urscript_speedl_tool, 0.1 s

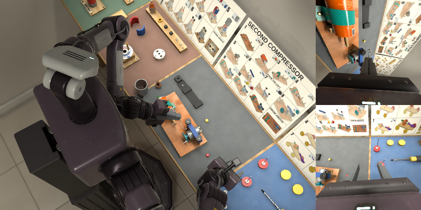R 193 1371 322, 49 77 41, 64 0 -77, 54. L -14 1372 528, 81 58 5, 53 -77 34, 1. Base. Camera 1516, -6 92 39, 100 7 0

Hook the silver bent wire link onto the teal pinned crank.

speedl(in_tool([-0.002, -0.002, -0.005, 0.00, 0.00, 0.00]), a=5) # right
rq_move(130) # right
speedl(in_tool([0.042, -0.009, -0.013, -0.21, 0.14, 0.14]), a=5) # left
rq_move(255) # left
set_base([0.000, 0.000, 0.00])
